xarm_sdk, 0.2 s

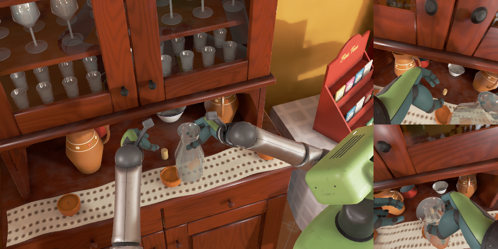R 624 -28 223, 46 56 -69, 76 -64 -1, 46, tips 15 15 125, 21 74 126, 3 78 126, -13 75 121, -27 69 110. L 696 77 221, 6 -69 -72, -100 -9 0, 39, tips 15 -20 124, 24 -73 125, 6 -74 125, -10 -40 66, -21 -39 60. Camera -146 556 1249, 57 -42 -71, -62 -78 -4
right.set_servo_cartesian([624.3, -27.5, 223.0, -178.9, -46.7, 49.0])
right.set_gripper_position(409)
right.move_thumb(14.6, 14.8, 124.6)
right.move_index(20.8, 73.7, 125.5)
right.move_middle(3.4, 78.1, 126.0)
right.move_ring(-12.5, 74.6, 121.4)
right.move_little(-27.3, 68.8, 109.6)
left.set_servo_cartesian([696.1, 76.6, 221.2, 179.8, -44.1, -84.4])
left.set_gripper_position(341)
left.move_thumb(14.6, -20.0, 124.4)
left.move_index(24.1, -73.4, 125.4)
left.move_middle(6.2, -73.7, 125.1)
left.move_ring(-10.1, -40.4, 65.8)
left.move_little(-21.1, -39.3, 59.7)

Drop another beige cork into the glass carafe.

right.set_servo_cartesian([624.0, -27.9, 224.0, -178.9, -46.8, 49.0])
right.set_gripper_position(278)
right.move_thumb(17.3, 60.9, 107.6)
right.move_index(20.0, 47.9, 118.1)
right.move_middle(3.6, 59.3, 120.8)
right.move_ring(-12.0, 70.3, 120.7)
right.move_little(-27.3, 68.7, 109.5)
left.set_servo_cartesian([719.5, 75.8, 176.4, 180.4, -45.0, -84.8])
left.set_gripper_position(342)
left.move_thumb(14.7, -19.8, 124.4)
left.move_index(24.0, -73.5, 125.4)
left.move_middle(6.2, -73.8, 125.0)
left.move_ring(-10.2, -40.2, 65.6)
left.move_little(-21.5, -39.4, 59.1)
